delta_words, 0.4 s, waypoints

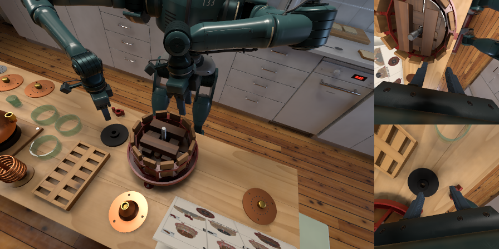R -262 544 445, -2 100 1, -53 -2 85, 60. L 39 407 378, 18 98 -7, 34 1 94, 42. Base. Camera 653, 9 80 60, 99 -11 0

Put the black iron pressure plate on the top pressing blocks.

R right 30 down 55 near 39 cw 1 tipright 1 L right 118 up 5 away 23 tipaway 0 B500500500
